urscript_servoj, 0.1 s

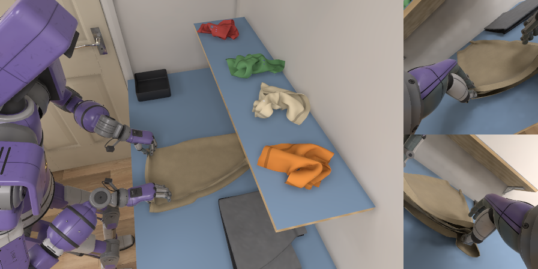R joints 1 21 -39 122 -55 -48 65, 363 -68 795, 50 1 -87, 87 3 50, 52, tips 15 13 125, 21 79 126, 4 80 125, -12 80 122. L joints 15 41 -39 137 -12 -73 55, 348 134 818, 14 0 -99, -99 4 -14, 0, tips 16 -35 124, 21 -48 125, 5 -48 126, -13 -47 121. Torso joints 452. Base. Camera 440 -557 1700, 12 64 -76, 98 -22 -3
servoj([0.0225, 0.3688, -0.6832, 2.1265, -0.9669, -0.8304, 1.1304]) # right
rq_move(118) # right
set_thumb([0.015, 0.013, 0.125]) # right
set_index([0.021, 0.079, 0.126]) # right
set_middle([0.004, 0.080, 0.125]) # right
set_ring([-0.012, 0.080, 0.122]) # right
servoj([0.2637, 0.7168, -0.6885, 2.3898, -0.2038, -1.2799, 0.9590]) # left
rq_move(255) # left
set_thumb([0.016, -0.035, 0.124]) # left
set_index([0.021, -0.048, 0.125]) # left
set_middle([0.005, -0.048, 0.126]) # left
set_ring([-0.013, -0.047, 0.121]) # left
set_torso([0.452])
set_base([0.000, 0.000, 0.0000])

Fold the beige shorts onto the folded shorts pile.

servoj([0.0222, 0.3694, -0.6835, 2.1287, -0.9552, -0.8353, 1.1224]) # right
rq_move(140) # right
set_thumb([0.015, 0.016, 0.125]) # right
set_index([0.021, 0.074, 0.126]) # right
set_middle([0.004, 0.075, 0.125]) # right
set_ring([-0.012, 0.075, 0.122]) # right
set_thumb([0.020, -0.075, 0.102]) # left
set_index([0.018, -0.025, 0.112]) # left
set_middle([0.005, -0.035, 0.118]) # left
set_base([0.000, 0.000, 0.0001])
